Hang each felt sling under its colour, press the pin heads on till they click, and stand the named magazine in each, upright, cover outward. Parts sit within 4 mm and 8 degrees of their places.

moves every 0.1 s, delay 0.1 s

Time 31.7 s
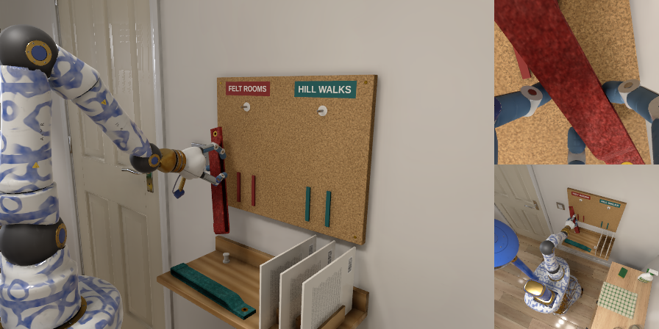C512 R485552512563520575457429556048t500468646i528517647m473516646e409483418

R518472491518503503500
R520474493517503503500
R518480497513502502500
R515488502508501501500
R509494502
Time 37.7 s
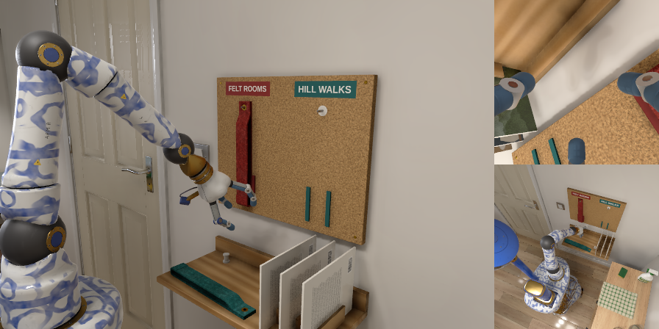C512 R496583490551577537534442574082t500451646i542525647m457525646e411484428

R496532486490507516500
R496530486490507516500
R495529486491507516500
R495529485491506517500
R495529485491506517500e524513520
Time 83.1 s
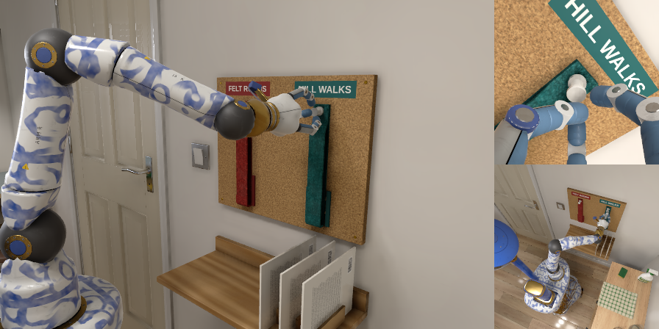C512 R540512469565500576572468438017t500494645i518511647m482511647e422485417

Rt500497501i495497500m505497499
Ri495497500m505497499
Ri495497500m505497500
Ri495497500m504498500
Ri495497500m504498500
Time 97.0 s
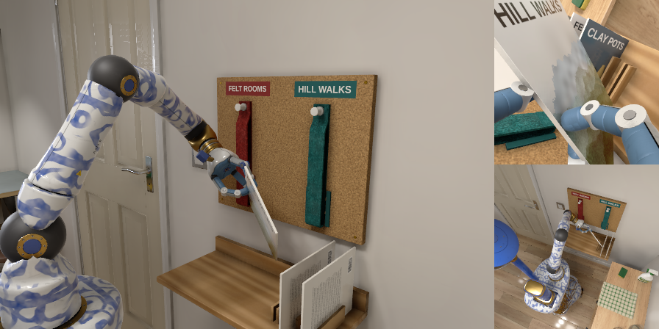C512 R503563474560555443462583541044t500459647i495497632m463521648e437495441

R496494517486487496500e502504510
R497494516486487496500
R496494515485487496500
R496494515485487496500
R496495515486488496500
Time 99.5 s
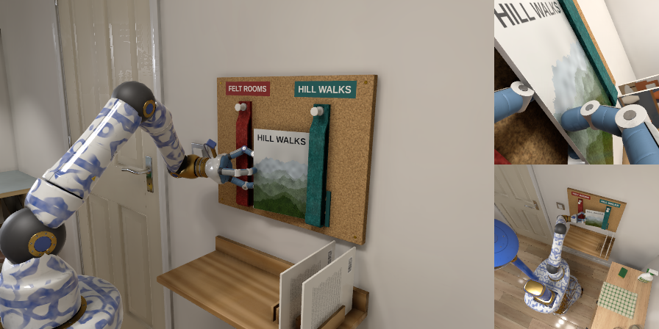C512 R511555500592498462482585451044t500459647i495497632m463521647e440506461

R519500487499501500500t500499498m503499498
R517499486m504499497
R516499486m508502497
R517500487500501500500t500504499m511504498
R517500488t500506500m513506499
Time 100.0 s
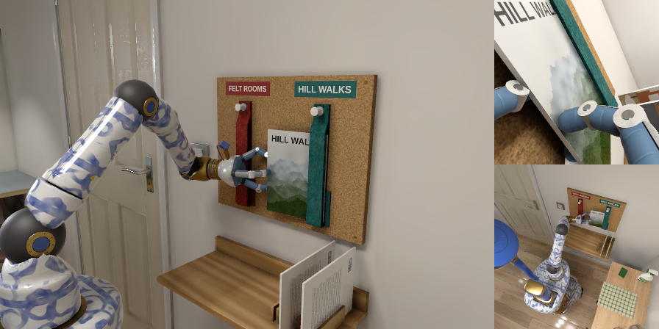C512 R520556493592498460481585451047t500456646i494495630m461518645e442506458

R517500488
R517499488
R517499489500501500500
R515499491
R509499495
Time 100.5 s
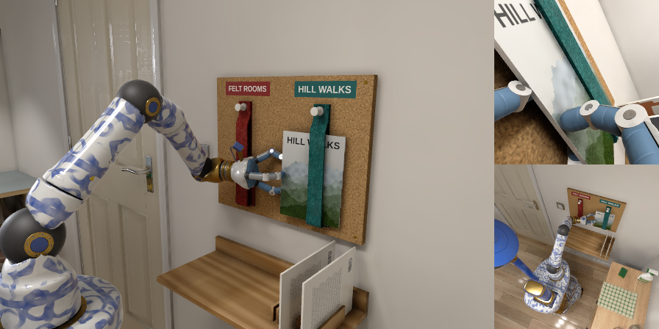C512 R530556487591498459480585451045t500458647i495497631m463521646e445506455

R503499498
hold
R500500500
hold
R502501498500500499500
R503503497499500498500
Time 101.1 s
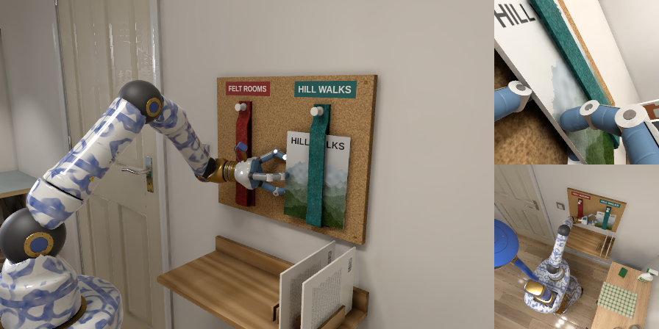C512 R531556486591498459480585451045t500458647i495497631m463521646e446506455

R503504497
R502503498
R501502499500500499500
hold
hold
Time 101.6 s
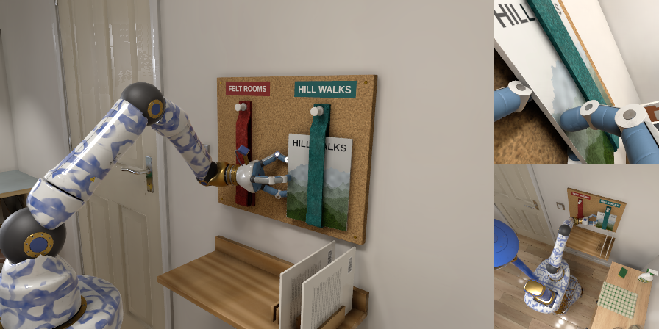C512 R533557485591496459482585451045t500458647i495497631m463521646e447507456

hold
Rt500501500i493496494m501500501
Ri497498498m501500500
Rt500499500i501500500m500501500
Rt500499500m500502500
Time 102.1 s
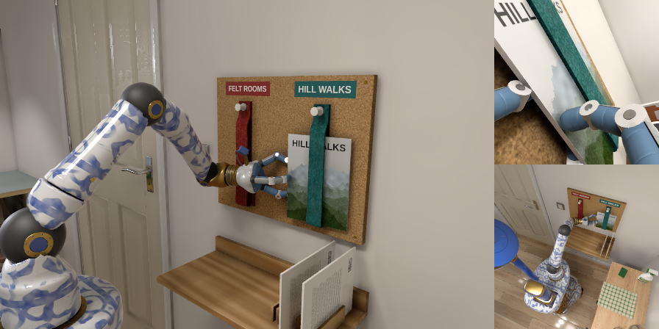C512 R533557485591496459481585451045t500457647i495497631m462520646e447507456

Rt500498500i502501501m499502500
Rt500497500i502501501m498502500
Rt500494500i511507506m495504500
Ri523514511m494505500
Rt500499500i529517512
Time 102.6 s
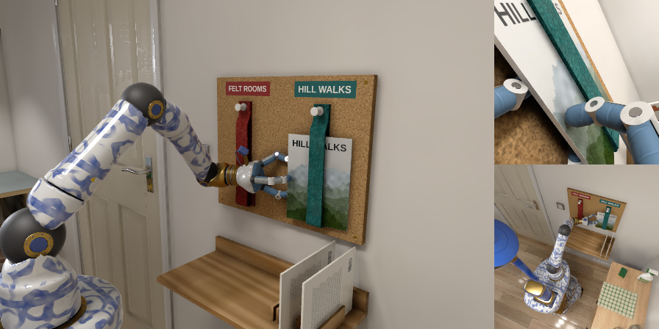C512 R533557485591496459482585451053t500452647i506503637m459524646e447507456

Ri529517509m496502500
Ri520512504
Ri512507502
R499500501t500504500i506504501m503497500
R495500504m504497501
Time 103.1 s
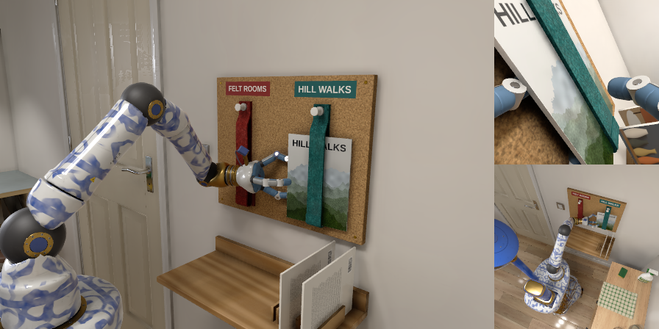C512 R532557485591496459482585451077t500452647i535520646m457526646e447507456

R491500507m504497500e500501501
R488500509t500502500i499499500m502499500
R489500509i501500500m502498500
R489499509
R490500507
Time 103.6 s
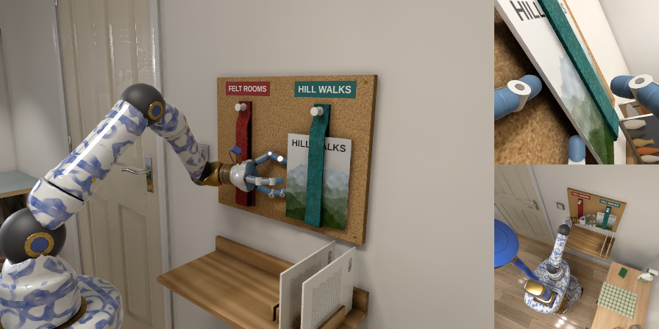C512 R527557489591496459482585451071t500457647i537521647m461522647e446508457

R494500504
R498500502
hold
hold
hold
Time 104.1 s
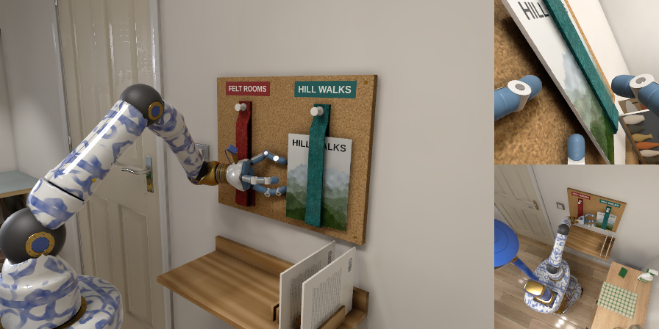C512 R525557491591496459482585451071t500457647i538521647m462522647e445508458

R490500492t500502500i498499500m502499500
R481500483501501501500t500506499i493496499m507496499
R481500475504503502500t500501500i499500500m501500500
R488501472508506502500t500499500
R496502473510508503500
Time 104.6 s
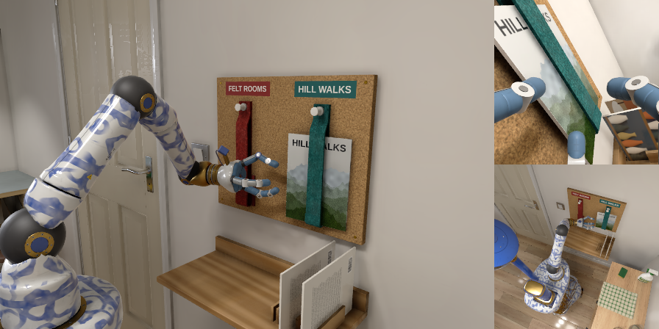C512 R519558482590500455479587456066t500459647i535520647m464520647e441502454

R502502477512509504500
R507503480513510504500
R509504482515511504500e507498489
R510504482516511503500
R511504482516511503500
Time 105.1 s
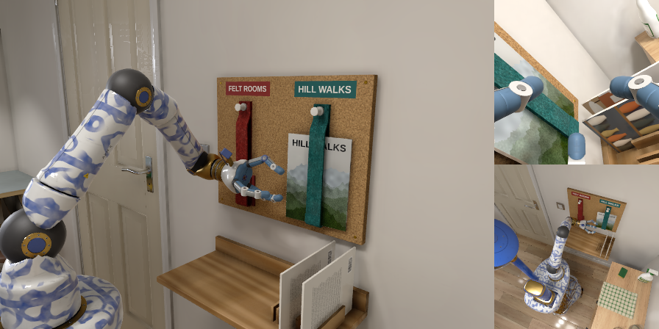C512 R521560471580518442467593484068t500458647i536521647m463521647e443500448

R511504484515511503500
R510505484515511503500
R510505484516511503500
R510505483516511503500
R510506483515512503500
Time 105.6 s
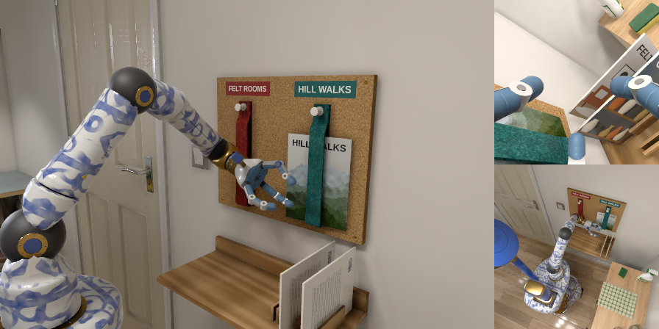C512 R526563463567538436462591515068t500458647i536521647m463521647e445500444

R510507483515512502500
R509507482515511502500
R509507481515511502500
R510508481515512503500
R511509481515512503500
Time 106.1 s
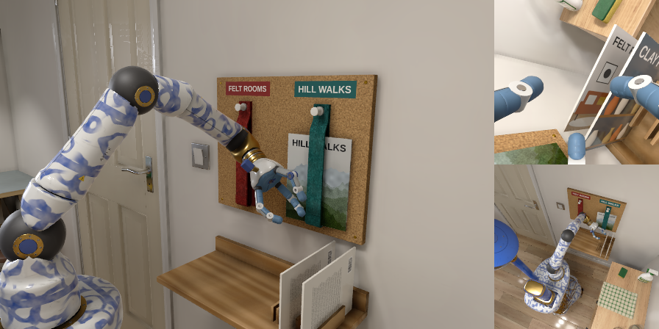C512 R531568453549560437466580550068t500458647i536521647m463521647e449500437

R511509481516511502500
R511509481516511501500
R511509483515512501500
R511509484515512502500
R512507486515512501500
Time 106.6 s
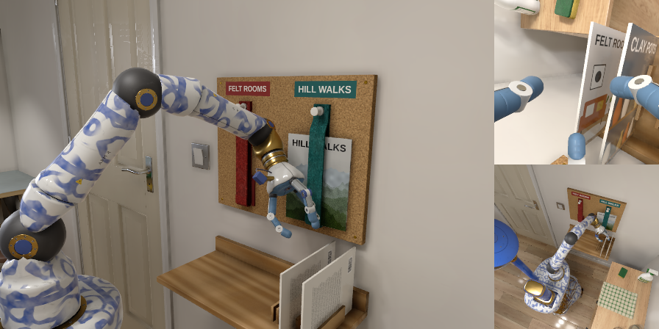C512 R537574444534578447477561576068t500458647i536521647m463521647e453501430

R512507488515512501500e511507484
R512507491515512501500
R512506493515512501500
R512505496515512501500
R512505498515512501500
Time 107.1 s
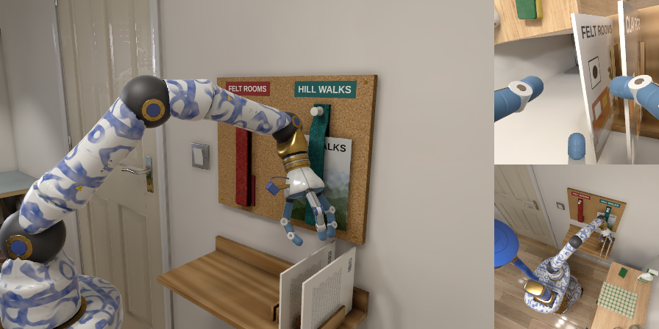C512 R543577440522591465496537593068t500458647i536521647m463521647e460505423

R513505499514512501500
R513506500514512502500
R512508501514511502500
R511511501513510502500
R508513502510508501500
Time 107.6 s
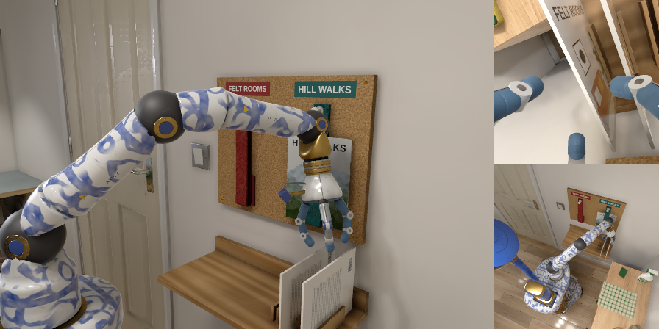C512 R549581441512598485515513598068t500458647i536521647m463521647e467512419

R505514502506505501500
R502509501503503500500
R501504500501501500500
hold
R500500500
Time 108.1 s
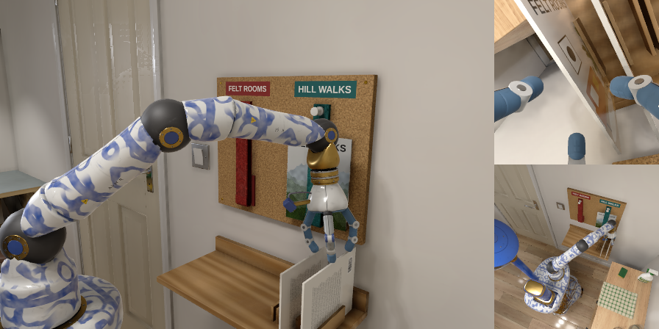C512 R551586442511599490520508598068t500458647i536521647m463521647e469515418

Ri492495500m501499500
Ri492495503
Ri492495503
Ri490494501
Ri487493499
Ri487492498
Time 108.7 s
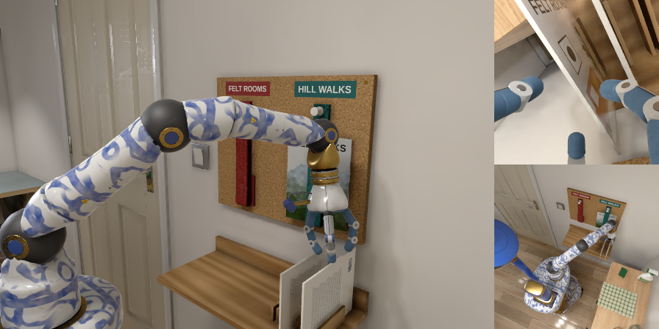C512 R551585442511599490520508598058t500458647i525514649m464520647e469515418

Ri489494498
hold
hold
hold
R500509500
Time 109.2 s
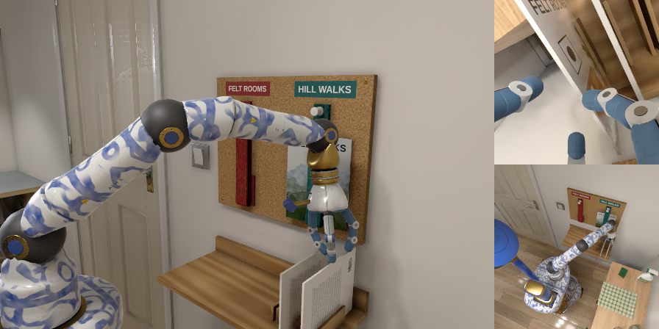C512 R551585442511599490520508598049t500458647i512507647m464520647e469515418

R500517500
R500521500500499500500
R500519500
R500517500
R500515500
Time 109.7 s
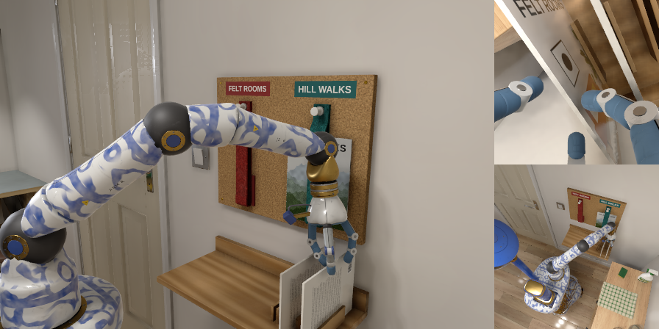C512 R550593442511599490520508598049t500458647i512507647m464520647e470516418

R499509500
R500503500
hold
hold
hold
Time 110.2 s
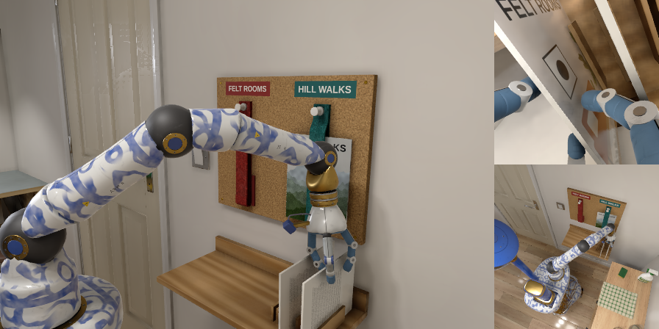C512 R551598442511599490520508598048t500458647i512507647m464520647e470517418

Ri488493493
Ri483490489
Ri484491489
Ri489494490
Rt500501500i491495490
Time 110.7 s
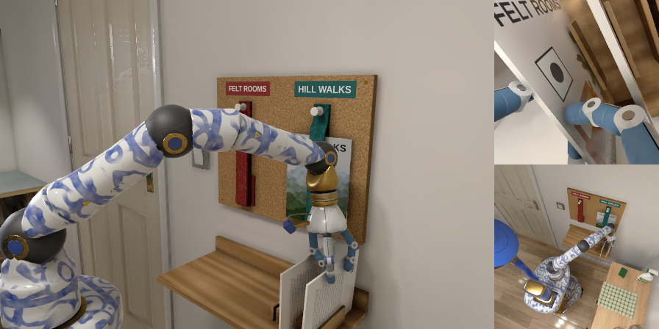C512 R551597442511599490520508598042t500458647i497499638m464520647e470517418

Rt500502500i490493489m500501500
Rt500503500i488492487m501502500
Rt500504499i487491485
Rt500506499m502503499
Rm503503499
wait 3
R493492492498501498500
